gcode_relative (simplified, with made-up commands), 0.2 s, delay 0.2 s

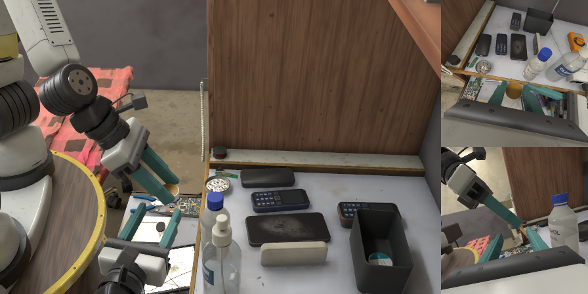R 419 -120 202, 34 94 -1, 94 -34 0, 59. L 439 -81 230, 59 -12 -80, -20 -98 -1, 40. Camera 468 -764 834, 8 80 -60, 99 -10 0

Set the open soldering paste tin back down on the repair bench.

T1 G91 G1 X-12.3 Y-34.6 Z7.9 A-5.9 B2.1 C-0.1 S58.7
T2 G91 G1 X27.7 Y9.3 Z-22.2 A0.0 B0.2 C-3.1 S30.5
